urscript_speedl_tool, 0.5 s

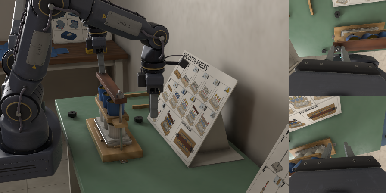R 23 464 1231, -1 100 0, 8 0 -100, 40. L -157 424 1554, 7 100 1, 11 0 -99, 21. Base. Camera 645, 0 32 95, 100 0 0

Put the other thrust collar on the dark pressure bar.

speedl(in_tool([0.000, 0.000, 0.000, 0.00, 0.00, 0.00]), a=5) # right
rq_move(162) # right
speedl(in_tool([0.000, 0.001, 0.005, 0.00, -0.01, 0.00]), a=5) # left
rq_move(161) # left
set_base([0.000, 0.000, 0.000])
